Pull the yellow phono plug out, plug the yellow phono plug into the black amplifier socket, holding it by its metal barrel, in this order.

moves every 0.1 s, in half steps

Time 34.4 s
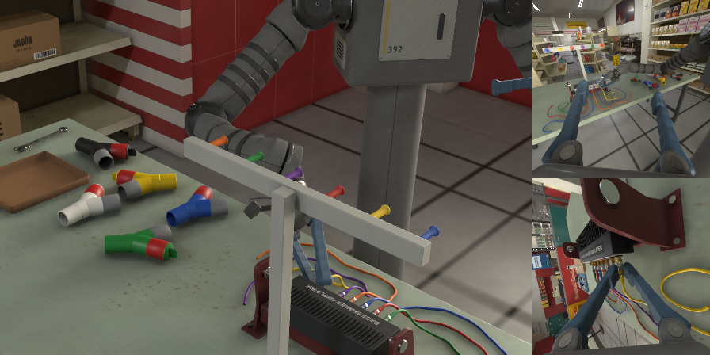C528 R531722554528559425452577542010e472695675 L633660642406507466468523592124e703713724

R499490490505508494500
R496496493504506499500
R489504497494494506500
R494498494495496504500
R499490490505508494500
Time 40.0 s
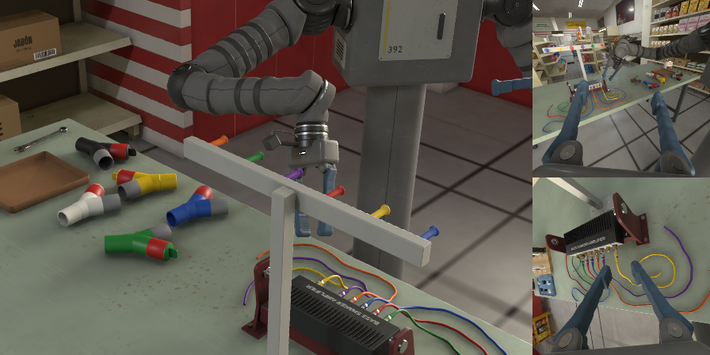C528 R528704571503584445434543561041e465668660 L633660641406507466468523592124e703713724

hold
hold
R500500500
hold
hold
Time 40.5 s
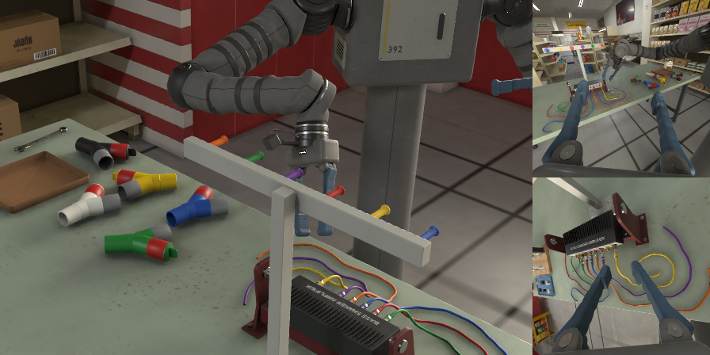C528 R528704571503584446434542562041e465667660 L633660641406507466468523592124e703713724

hold
hold
hold
hold
hold
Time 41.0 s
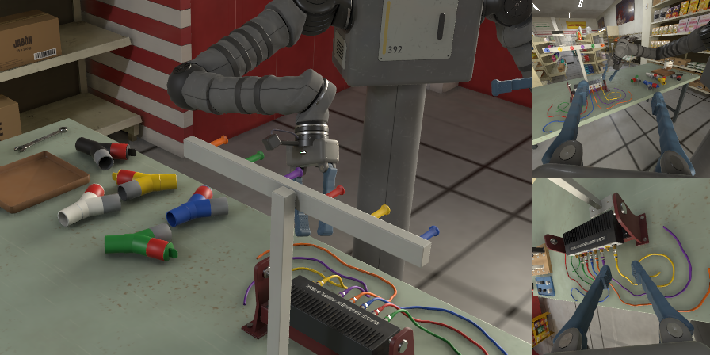C528 R528704571503584446434542562041e465667660 L633660642406507466468523592124e703713724

done
